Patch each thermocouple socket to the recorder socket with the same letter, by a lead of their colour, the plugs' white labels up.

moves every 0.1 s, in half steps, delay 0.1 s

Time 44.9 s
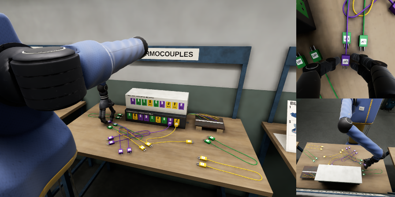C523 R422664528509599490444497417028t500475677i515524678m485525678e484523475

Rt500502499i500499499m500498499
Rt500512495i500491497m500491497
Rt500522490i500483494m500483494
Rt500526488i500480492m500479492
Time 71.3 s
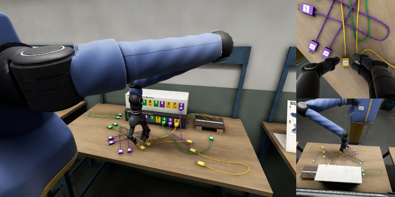C523 R484657454504600498579498562033t500472677i515527678m485527678e563518412

R492528506
R497524499
R499514496
R500506493
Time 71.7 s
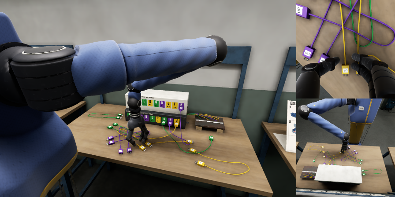C523 R483663457504600498579498562033t500472677i515527678m485527678e561522416

R508500487
R514498481
R518498477e517498471
R518498477
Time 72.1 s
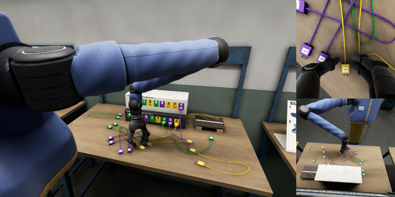C523 R484664454504600499579498562033t500472677i515527678m485527678e563523413

R518496477
R515496480
R510498486
hold
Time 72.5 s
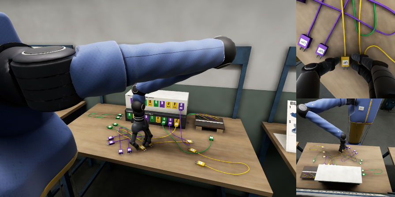C523 R489664450504600499579498562033t500472677i515527678m485527678e566522407

hold
hold
R496498498500496500500
R495500496500492500500t500504500i500496500m500497500
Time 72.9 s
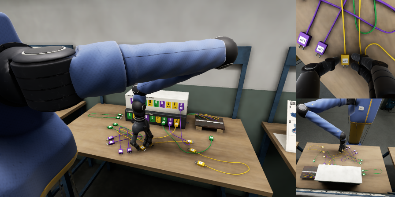C523 R489664449504600499579498562033t500472677i515527678m485527678e567522407

R495504496500488500500t500505500i500495500m500496500
R496504498499488498500t500505500i500495500m500496500
R497502499499492498500t500505500i500495500m500496500
Rt500505500i500496500m500496500
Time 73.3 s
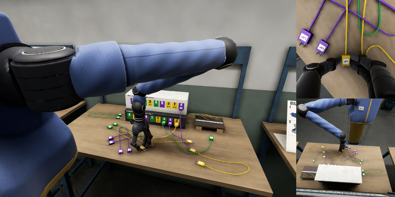C523 R489665449504600499574498567025t500476677i515523678m485524678e566523407

Rt500501500m500496500
Rt500506498i500495498m500497499
Rt500517493i500487495m500489496
R499502498502500499500t500527488i500480492m500481493
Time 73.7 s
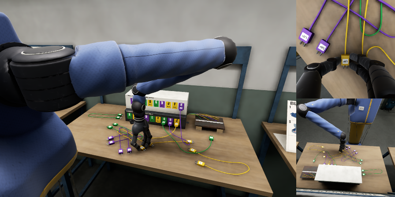C523 R489665449504600498573498569022t500476677i515520678m485522678e566523407

Rm500482493
Ri500480492m500481493
Rm500482493
R499496498i500481492
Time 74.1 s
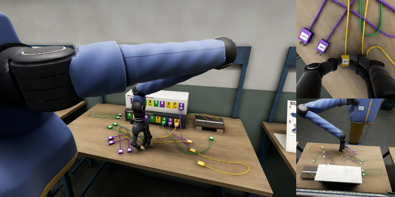C523 R489665449504600499573498569019t500479676i515519678m485520677e566523407

R499488498
R497476499500508500500
R498464501500518500500
R501456504500536500500e505476487
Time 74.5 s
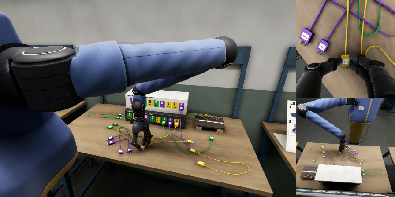C523 R489663449504600499574498567019t500479676i515519678m485520677e567522406

R501452509500556500500e505474487
R505450514499572498500e503478491
R508452519499578498500e507482485
R510458525500584500500t500524490i500481493e507488483
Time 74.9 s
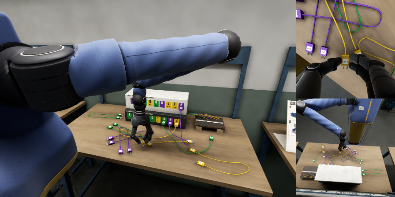C523 R490653451503600497594498535019t500479676i515519678m485520677e567516405

R513464530500588500500e509492482
R517468535500594500500e507492485
R517472539500598500500e505498489
R520478542500604500500t500523490i500482493m500483493e506500488
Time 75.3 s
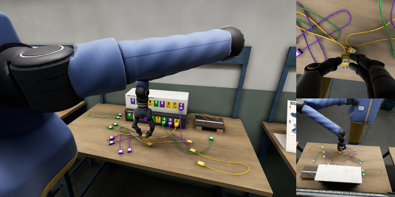C523 R493646457501600496596498472019t500479676i515519678m485520677e568514402

R519486541500604500500e504508492
R520488542500606500500m500483494e504512492
R521490544500608500500t500522491e506514491
R521492544500608500500e508516490
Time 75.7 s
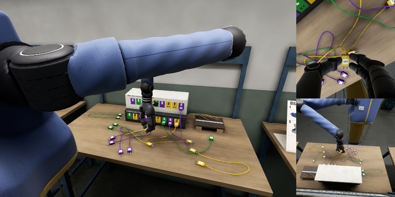C523 R497643466498600496550497414019t500479676i515519678m485520677e569514401

R521494544502608499500e504518495
R520498542502608499500e505520494
R520500542502608499500e503520498
R519500545501606502500e499516503
